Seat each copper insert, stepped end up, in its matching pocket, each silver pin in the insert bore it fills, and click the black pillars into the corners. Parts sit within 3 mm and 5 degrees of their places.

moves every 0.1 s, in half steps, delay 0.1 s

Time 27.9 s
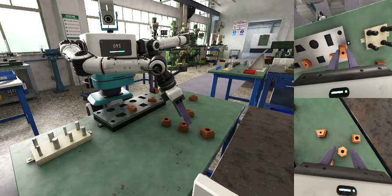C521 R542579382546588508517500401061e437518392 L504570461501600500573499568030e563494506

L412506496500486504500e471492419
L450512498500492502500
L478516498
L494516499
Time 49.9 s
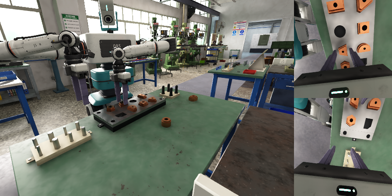C521 R426562398501600500573500431064e353507388 L465576432500600499573500432054e533501463

R581528497 L572486522500506500500
R617534496 L602496533500506500500
R635538496 L619500538502506500500
R641538494 L625500541502508500500
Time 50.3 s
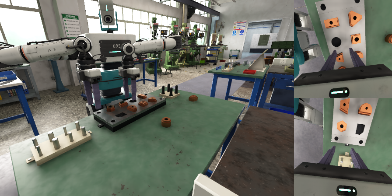C521 R446569397500600501573501431064e377512379 L482573437500600499571500429054e550500478

R643534494e639512490 L625500543502508498500
R645528494 L625502543500508498500
R645518492 L625500541500508500500
R645510494 L625500543502508500500e532500613
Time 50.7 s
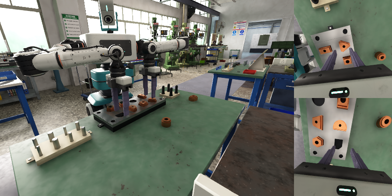C521 R477576395499600501573501431064e408515379 L511573446499600499566500425054e564501505

R643502494 L625500543502506498500e521500606
R637500492 L621500541500506498500e510502593
R621500492496500498500 L613500538500508498500
R605500493 L609500536502508498500
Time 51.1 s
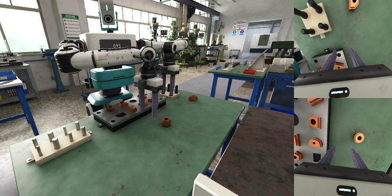C521 R511578393499600501573502431064e436513391 L541573456499600499561500421054e567502527

R575502494 L613500536502506498500
R545506496 L619500538500506498500
R520510496 L617502540500508498500
R508510497 L607504535500508498500
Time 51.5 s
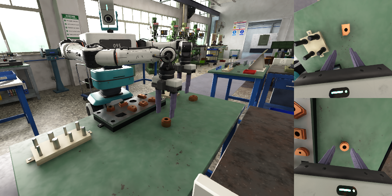C521 R522579393499600500573501431064e448512400 L564573463499600500558500418054e566503539

R502508498 L574512524
R500504500 L541520514500502498500
L518524506
R500500498 L504526500
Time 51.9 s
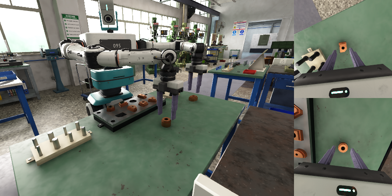C521 R522580393500600500573500431064e447513400 L579577468500600500555500416054e566505542

L500520498
L498510498
L498504500
L500502500
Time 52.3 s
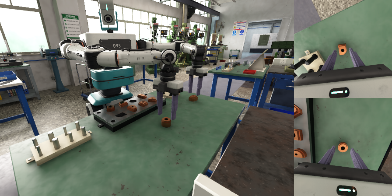C521 R522580392500600500573500431064e447513400 L578580468500600500555500416054e566506541

hold
hold
R500508502 L500508500
R500518502 L500516502
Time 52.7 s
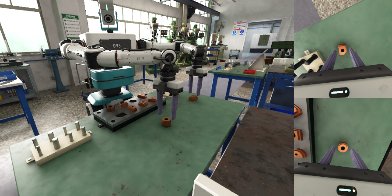C521 R522581393500600500573500431064e447513400 L578581468500600500555500416054e566506541

R500526502 L500524502500502500500
R500528500 L500528500e502500496
R500526500500498500500 L498524500
R500518500 L500516498
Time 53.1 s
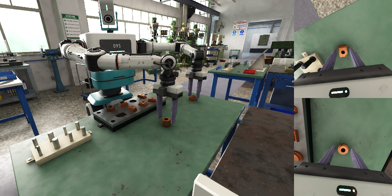C521 R522587393500600500573500432064e448516401 L578587468500600500554500416054e566506541

R500510500 L500510500
hold
R500500500
hold
R500500500500500500460 L500498500500500500460
R500500500500500500460 L500500500500500500460
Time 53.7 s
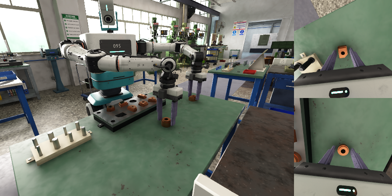C521 R522588393500600500573500432064e448517401 L578588468500600500554500416054e566507541

R500500500500500500460 L500500500500500500460
L500500500500500500460
R500500500500500500460 L500500500500500500464
R500500500500500500460
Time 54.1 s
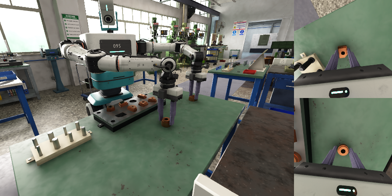C521 R522588393500600500573500432046e448517401 L578588468500600500554500416036e566507541

R500498500500500500490 L500498500
R498486502500500500490 L500488500
R493470507500500500490 L500472498
R480438526 L500436498
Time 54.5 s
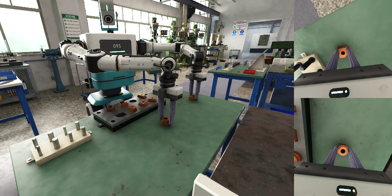C521 R521584394500600500573500432046e447516399 L578583468500600500554500416036e566506541

R460412549e463462461 L500404500
R437426573e450470455 L500400500
R420456591502500502500e451490462 L498416502
R413480599e456504470 L500448500
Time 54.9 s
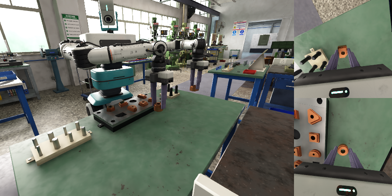C521 R507570411501600499573499432046e436511391 L578564468500600500554500416036e565501542

R413492603e466512479 L500476500
R411498605e475512486
R411498605e487510493 L500500500
R415500599e498510500 L500502500
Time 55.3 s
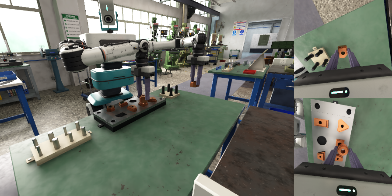C521 R488570434501600499573499432046e430513387 L578563468500600500554500416036e565501542

R424502590e504510502 L500502500
R446506564
R469512535 L500500500
R486518517
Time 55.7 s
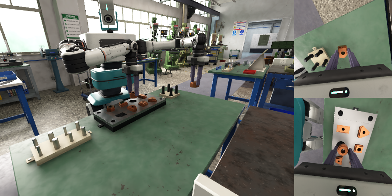C521 R478572446500600500573500432046e432515388 L579564468500600500554500416036e565500542

R497518506502500500500
R500512502
R500506500
hold
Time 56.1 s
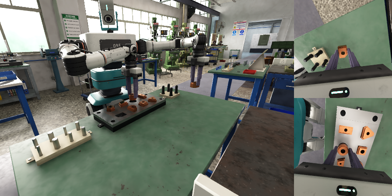C521 R478575446500600500573500432046e431517388 L579564468500600500554500416036e565501542

hold
hold
R500504500
R500512502
R500518502
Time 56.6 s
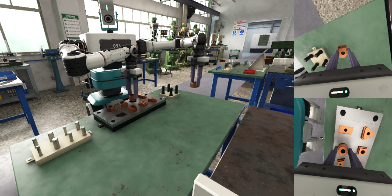C521 R478577446500600500573500432046e431518388 L579564468500600500554500416036e565501542

R498518500
R498514500
R500512500
R500508500
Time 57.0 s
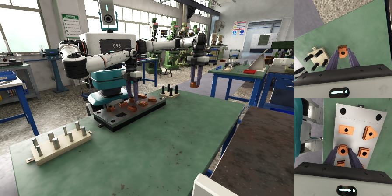C521 R478580446500600500573500432046e431520388 L579564468500600500554500416036e565501542

R500504500
hold
hold
R500502500500500500514
R500502500500500500513
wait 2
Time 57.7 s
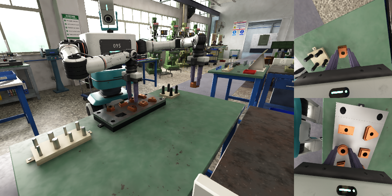C521 R478581446500600500573500432052e431521388 L579564468500600500554500416036e565501542

hold
hold
R498496502 L498496500
R500484502 L490498495
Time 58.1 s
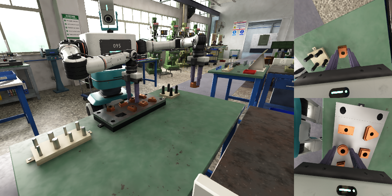C521 R478581446500600500573501432059e430521388 L578564468500600500554500416036e565501542

R498468498 L477498486500498500500
R493446489 L447500467500496500500
R484432475e478444478 L418500449500496500500
R463450443e437442460 L401504439500494500500
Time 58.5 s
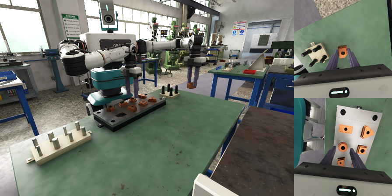C521 R475569442500600500573500432059e429513386 L565564459500600500557500418036e566500536

R443478413e398470453 L393506435500494500500
R431494394 L389508434500494500500e501490422
R426498385 L391510434500492502500e495492413
R424500385 L391510434500492502500e488492405
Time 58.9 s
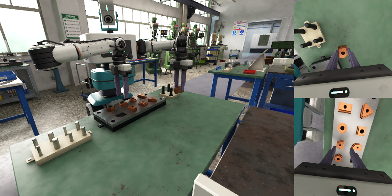C521 R459567418500600501573500432059e401509377 L540567445500600500561500421036e566499518

R424500385 L391510434500494502500
R424500383 L391508432498494500500
R424500383 L391508434498492500500
R426502383 L393506435498492500500
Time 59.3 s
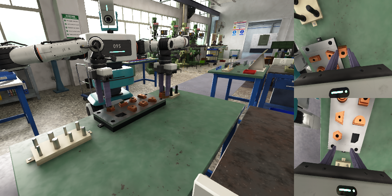C521 R444567396500600501573501432059e371510380 L518569432500600501565500424036e559498494

R426500383 L393502435498494502500
R426500383 L391500434500494502500
R426500383 L391500434500494500500e424496407
R426500381 L391500432498494500500e415492414
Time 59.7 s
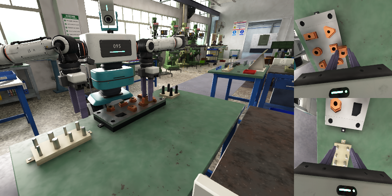C521 R427567370500600501573501432059e355509387 L494570418500600501569501427036e544499472

R426500383 L393498435498492502500
R429502389e483490509 L399498439498494502500
R438504402 L410500444498496500500
R458512432 L439506461498496500500
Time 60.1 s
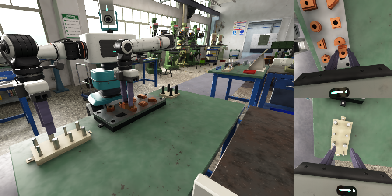C521 R410568344500600502573501432059e351507389 L469571403500600501572501431036e523499458

R479522464 L470512479
R495524486 L493516491
R500524496 L500516498
R502520500 L500510500
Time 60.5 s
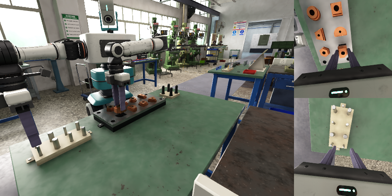C521 R408573341500600501573501432059e351509389 L467574402500600500573500432036e519501455

R502510500 L502504500
R502504500
hold
L500498500
